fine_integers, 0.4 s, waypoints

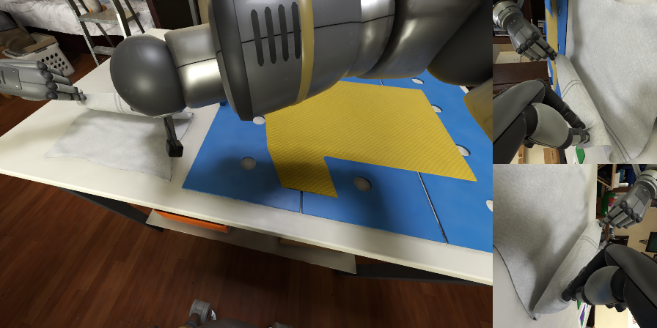R 641 240 853, 71 2 -70, -6 100 -3, 0, tips 6 42 103, 16 34 102, 5 40 55, -9 36 47, -18 35 43. L 632 454 855, 71 2 -70, -7 100 -4, 0, tips 13 -31 106, 14 -42 105, 5 -38 53, -9 -36 47, -18 -35 43. Head 12 57. Camera 390 15 1083, 53 12 -84, 21 -98 0
64088,24018,85269,-841,23496,-31,0,562,4234,10273,1586,3412,10237,520,3966,5545,-858,3629,4709,-1832,3506,4263,63161,45422,85480,-1018,23508,-107,0,1262,-3057,10571,1408,-4217,10519,525,-3768,5286,-894,-3602,4685,-1847,-3510,4277,2134,9952

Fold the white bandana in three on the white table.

62445,23957,82846,-770,21571,21,19,1352,5071,10003,1644,2792,9938,538,3795,5395,-903,3581,4666,-1776,3427,4319,61301,45471,82832,-990,21605,-193,0,1435,-4887,9919,1690,-2775,9900,526,-3770,5277,-863,-3582,4693,-1792,-3431,4343,2131,9954
